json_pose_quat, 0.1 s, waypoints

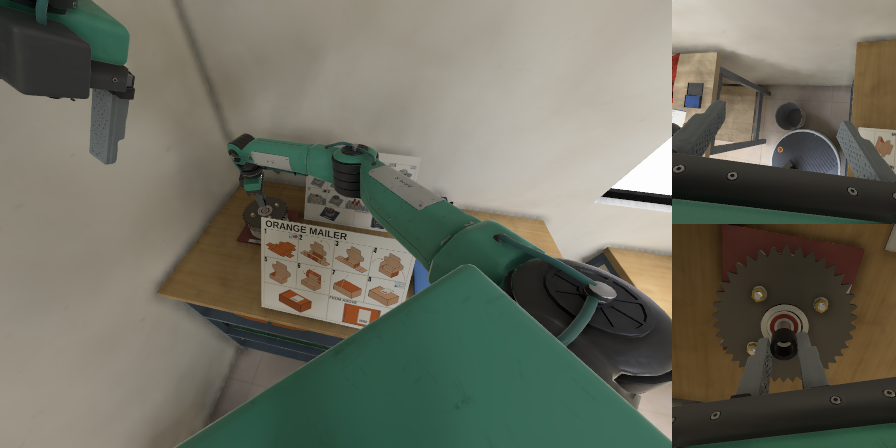R 786 -106 149, 0 -1 -100, -93 37 0, 25. L 379 100 619, 10 59 -81, 64 -66 -40, 110. Base. Head -30 49. Camera 124 -39 715, 57 -33 -75, -50 -87 0
{"right": {"position": [0.786, -0.106, 0.149], "rotation": [0.002, 0.561, -0.828, 0.004], "gripper": 0.025}, "left": {"position": [0.379, 0.100, 0.619], "rotation": [0.274, -0.897, -0.312, -0.149], "gripper": 0.110}, "base": [0.000, 0.000, 0.000], "head": [-0.520, 0.851]}

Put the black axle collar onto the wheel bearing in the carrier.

{"right": {"position": [0.786, -0.106, 0.126], "rotation": [-0.001, 0.561, -0.828, 0.003], "gripper": 0.018}, "left": {"position": [0.379, 0.101, 0.618]}, "head": [-0.518, 0.851]}
